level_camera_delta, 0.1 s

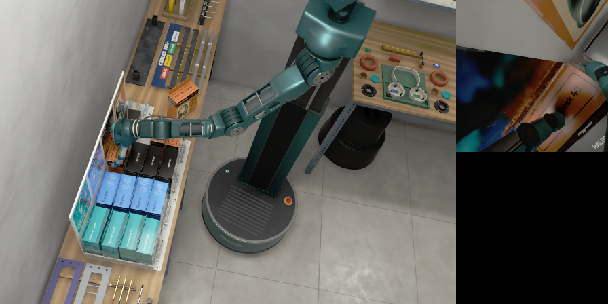R -211 1386 832, -53 85 8, 84 53 -12, 113, tips 0 35 135, 68 39 153, -70 40 151. Base. Camera 1594, 13 85 51, 99 -15 0

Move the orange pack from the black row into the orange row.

R500446500500500500485t500501500i497498501m505497502 B500500500
